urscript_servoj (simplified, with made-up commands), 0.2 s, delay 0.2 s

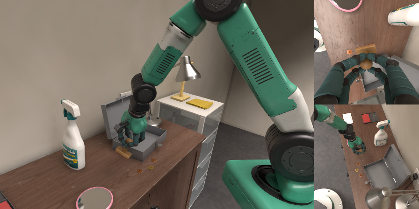R joints 33 32 119 -42 17 49, 440 -305 141, 12 -31 -94, 71 -64 30, 0, tips 19 -8 145, 18 8 145, -18 8 145, -18 -9 146. Torso joints 826. Camera 472 326 534, -18 -92 -34, -98 16 10
servoj([0.5773, 0.5651, 2.0762, -0.7330, 0.2939, 0.8620])
rq_move(255)
set_thumb([0.019, -0.008, 0.145])
set_index([0.018, 0.008, 0.145])
set_middle([-0.018, 0.008, 0.145])
set_ring([-0.018, -0.009, 0.146])
set_torso([0.826])

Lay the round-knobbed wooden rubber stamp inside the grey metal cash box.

servoj([0.8846, 0.6048, 2.0832, -0.7958, -0.0497, 1.3593])
set_thumb([0.019, -0.001, 0.141])
set_index([0.018, -0.006, 0.139])
set_middle([-0.018, -0.005, 0.139])
set_ring([-0.018, 0.006, 0.139])
